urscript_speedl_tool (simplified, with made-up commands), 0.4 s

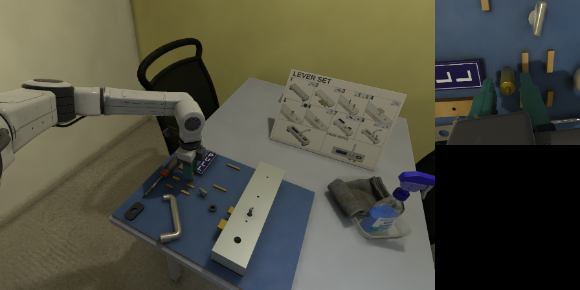R -55 605 563, 0 100 0, -35 0 -94, 30. Base. Camera 1415, 4 65 76, 100 -6 0

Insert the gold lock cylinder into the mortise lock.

speedl(in_tool([0.000, -0.001, 0.003, 0.00, 0.00, 0.00]), a=5)
rq_move(255)
set_base([0.000, 0.000, 0.000])
